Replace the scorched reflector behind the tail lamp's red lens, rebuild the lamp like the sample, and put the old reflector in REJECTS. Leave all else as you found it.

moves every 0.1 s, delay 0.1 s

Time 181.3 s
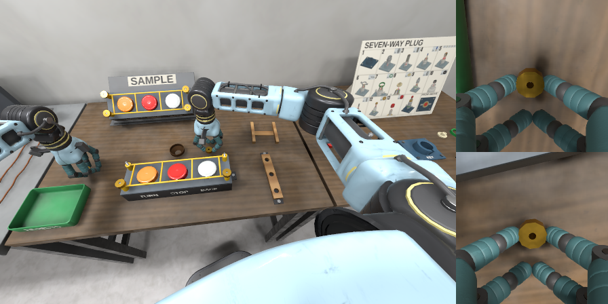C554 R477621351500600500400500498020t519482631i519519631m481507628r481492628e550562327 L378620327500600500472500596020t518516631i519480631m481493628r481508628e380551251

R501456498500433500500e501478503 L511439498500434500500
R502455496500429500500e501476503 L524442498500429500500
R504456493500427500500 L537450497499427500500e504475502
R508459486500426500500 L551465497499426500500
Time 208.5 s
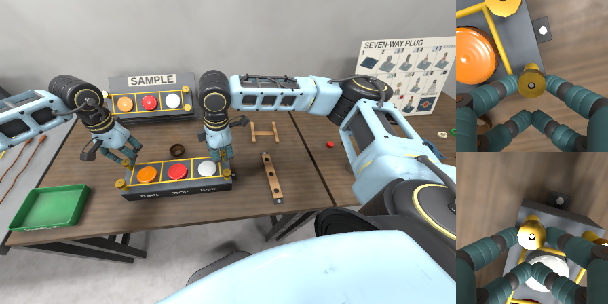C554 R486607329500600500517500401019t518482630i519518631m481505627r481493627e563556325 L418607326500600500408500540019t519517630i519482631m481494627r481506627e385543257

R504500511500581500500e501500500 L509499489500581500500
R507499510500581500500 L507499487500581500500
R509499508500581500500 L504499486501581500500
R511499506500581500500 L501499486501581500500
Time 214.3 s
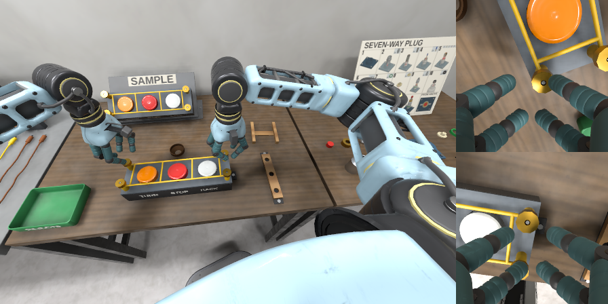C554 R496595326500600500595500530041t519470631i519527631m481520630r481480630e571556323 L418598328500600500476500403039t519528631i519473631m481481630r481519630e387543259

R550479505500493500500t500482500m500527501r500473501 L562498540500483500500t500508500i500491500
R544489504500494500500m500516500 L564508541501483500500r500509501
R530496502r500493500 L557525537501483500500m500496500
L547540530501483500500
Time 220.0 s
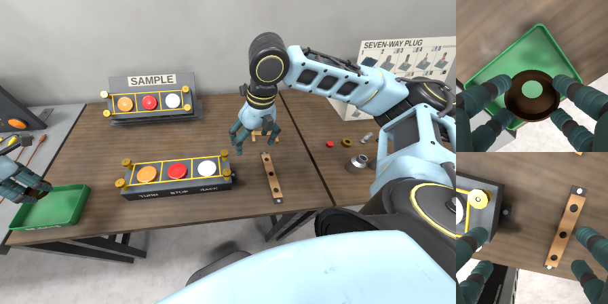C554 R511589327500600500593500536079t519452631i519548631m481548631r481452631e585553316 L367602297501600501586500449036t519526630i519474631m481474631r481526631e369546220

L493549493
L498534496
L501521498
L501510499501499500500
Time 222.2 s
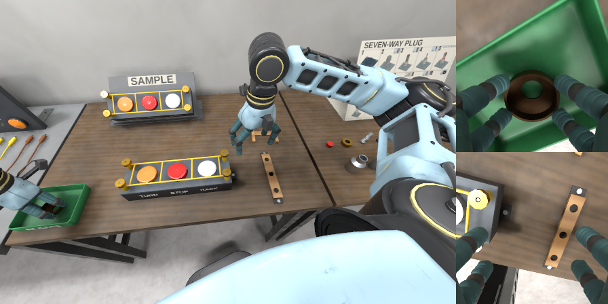C554 R511590327500600500593500536079t519452631i519548631m481548631r481452631e585553316 L363620294500600500591500459040t519528630i519472631m481472631r481528631e368551219

L500439499t500519500i500481500m500481500r500518500e500483498
L501426499t500518500i500481500m500481500r500519500e501480497
Re501497500 L500427499t500513500i500486500r500514500
L501438499m500493500
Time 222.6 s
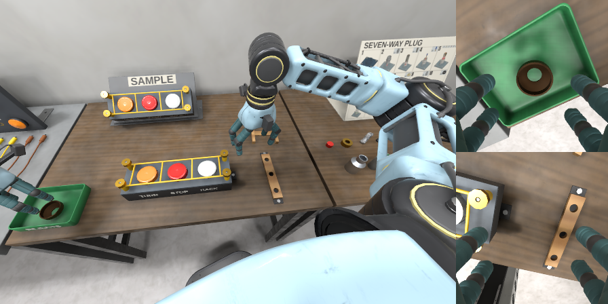C554 R511589327500600500593500536079t519452631i519548631m481548631r481452631e584553316 L363599295500600501591500460076t519546631i519454631m481454631r481545631e368544218

L501459499
L501478499
Lr500501500
hold
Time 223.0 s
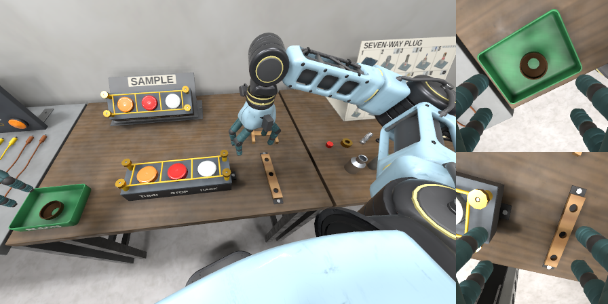C554 R511590327500600500593500536079t519452631i519548631m481548631r481452631e585552316 L363590295500600500591500459079t519547631i519453631m481452631r481547631e369542218

hold
hold
hold
hold
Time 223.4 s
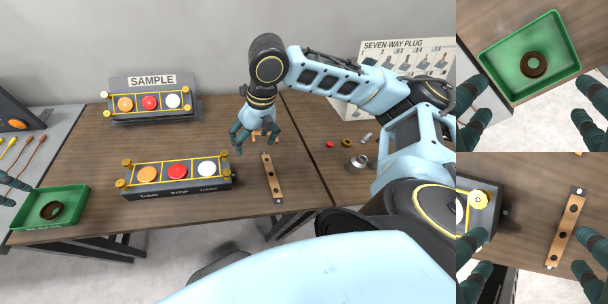C554 R511590327500600500593500536079t519452631i519548631m481548631r481452631e585552316 L363590295500600500591500459079t519547631i519453631m481452631r481548631e369542218

hold
hold
hold
hold
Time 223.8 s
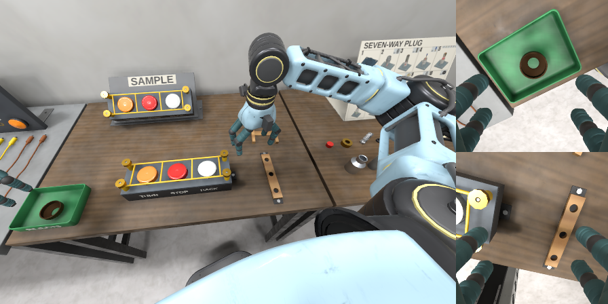C554 R511590327500600500593500536079t519452631i519548631m481548631r481452631e585552316 L363590295500600500591500459079t519547631i519453631m481452631r481548631e369542218

done
